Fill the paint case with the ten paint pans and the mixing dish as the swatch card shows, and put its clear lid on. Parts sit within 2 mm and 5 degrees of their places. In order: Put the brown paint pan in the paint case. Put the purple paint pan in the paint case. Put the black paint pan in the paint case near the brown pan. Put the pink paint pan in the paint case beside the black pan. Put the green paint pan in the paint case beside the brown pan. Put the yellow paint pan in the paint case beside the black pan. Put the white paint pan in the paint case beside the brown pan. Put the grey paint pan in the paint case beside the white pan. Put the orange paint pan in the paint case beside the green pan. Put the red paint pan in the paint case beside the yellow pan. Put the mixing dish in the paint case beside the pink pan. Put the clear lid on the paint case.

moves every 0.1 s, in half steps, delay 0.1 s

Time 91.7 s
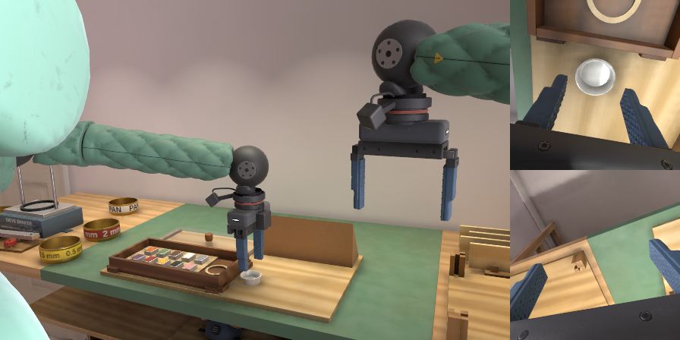C511 R551545395500600500416500554110e624512295 L495595468500600500548500588058e370520462

hold
hold
L496498499
hold
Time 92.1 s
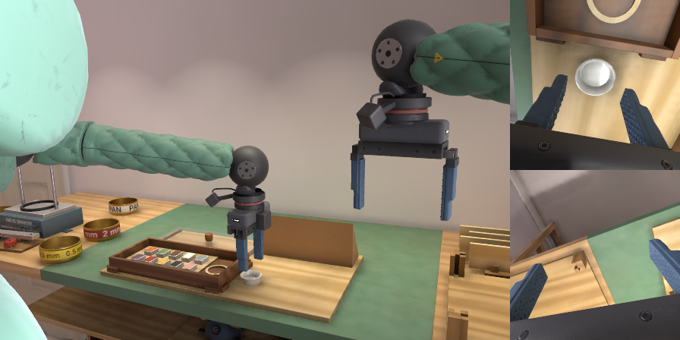C511 R551545396500600500416500554110e624512295 L495595469500600500548500588058e370520462

hold
hold
L498518499
L498538499
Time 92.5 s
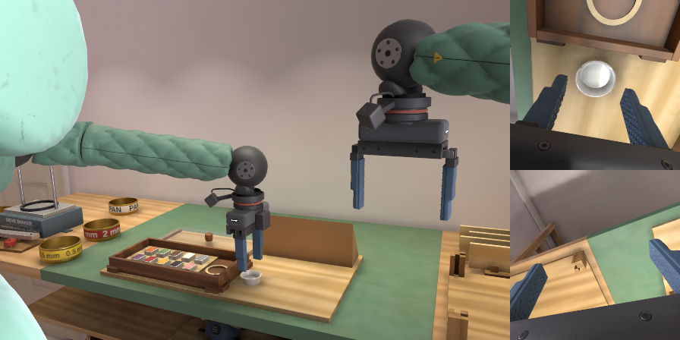C511 R551545395500600500416500554110e624512295 L495596469500600500548500588058e370521462

L498542499
L499528498500500500484
L499512498
L499502496
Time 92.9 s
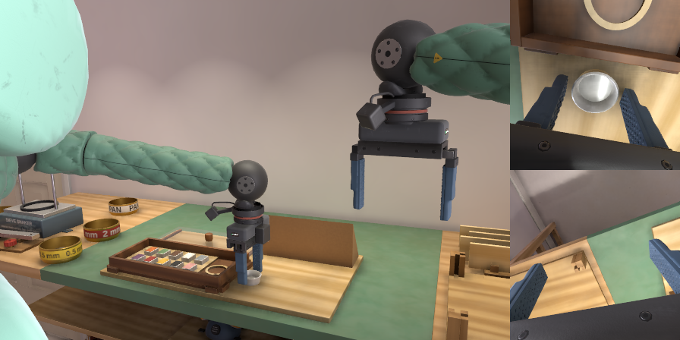C511 R551545396500600500416500554110e624512295 L494603469500600500548500588047e370525463

hold
hold
L499498498500500500495
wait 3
L499464498e509486498
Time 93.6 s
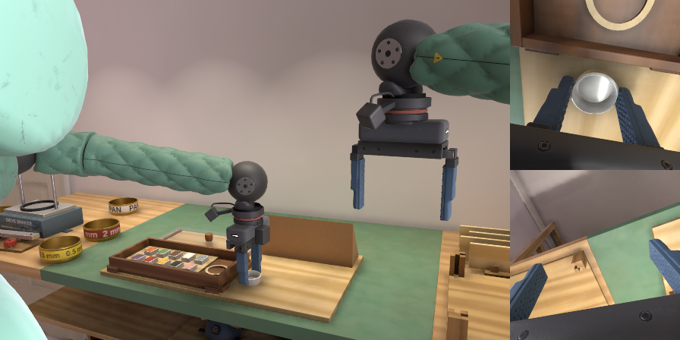C511 R551545396500600500416500554110e624512295 L494603468500600500548500588047e370525463

L496432501e504472493
L478422510500498500500
L454436522500496500500
L434462535500494500500
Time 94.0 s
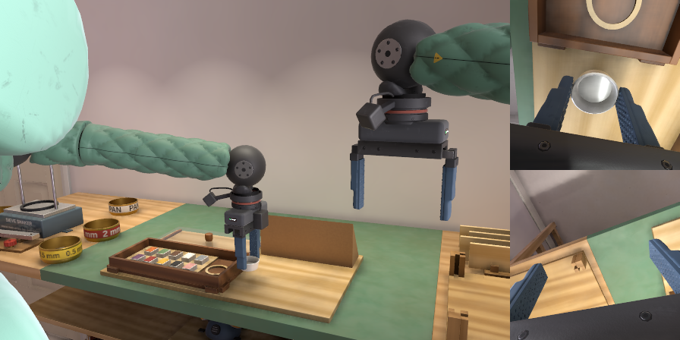C511 R551545395500600500416500554110e624512295 L491591470500600500547500588047e364520461

L422492540500492500500e439514486
L429520536500492500500
L447536526
L471544512
